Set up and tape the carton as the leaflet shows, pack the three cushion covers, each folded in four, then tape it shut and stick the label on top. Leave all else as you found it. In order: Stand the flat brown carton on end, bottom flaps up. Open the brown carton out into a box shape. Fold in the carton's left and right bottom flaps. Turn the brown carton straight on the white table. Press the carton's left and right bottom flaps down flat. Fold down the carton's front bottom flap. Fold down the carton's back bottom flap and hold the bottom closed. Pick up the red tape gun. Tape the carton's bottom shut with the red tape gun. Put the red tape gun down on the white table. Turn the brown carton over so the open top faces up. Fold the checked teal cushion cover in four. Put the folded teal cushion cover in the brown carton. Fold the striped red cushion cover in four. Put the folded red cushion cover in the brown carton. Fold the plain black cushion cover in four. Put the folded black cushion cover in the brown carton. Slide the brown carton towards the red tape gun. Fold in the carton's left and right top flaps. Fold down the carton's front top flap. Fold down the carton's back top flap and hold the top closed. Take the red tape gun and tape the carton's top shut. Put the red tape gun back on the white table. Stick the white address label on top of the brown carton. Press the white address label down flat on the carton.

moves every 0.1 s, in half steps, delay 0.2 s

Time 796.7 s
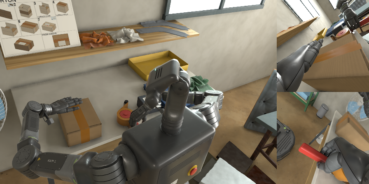C537 R525744488500600500413500451017t515526624i521559625m504559626r487559621l472558609e619681489 L430723482528591532440542432030t556396574i527357597m504347602r483358601l460377585e423686380

Rt504538483i499480492m501487494r501495498l501498500
hold
Ri501479491
Rr500497499l500498499
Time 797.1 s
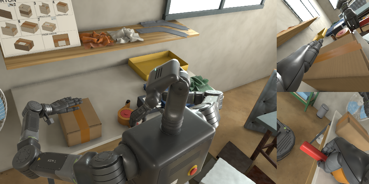C537 R525744488500600500413500451015t516529624i517559625m504559626r488558621l473557609e619681489 L430723482528591532440542432030t556396574i527357597m504347602r483358601l460377585e423686380

hold
R500498500
R495498507500498500500t501538483
R489498518502494500500
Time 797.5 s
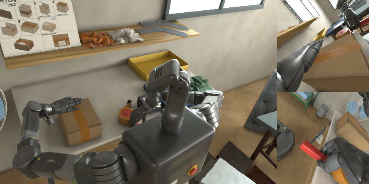C537 R525744489500600500413500451016t518528624i522559625m505558626r487558621l473556608e619681489 L430723482528591532440542432030t556396574i527357597m504347602r483358601l460377585e423686380

R480498534502492500500
R473498543500490500500
R472498546500490500500t500538483l501500500
R472498546500492500500
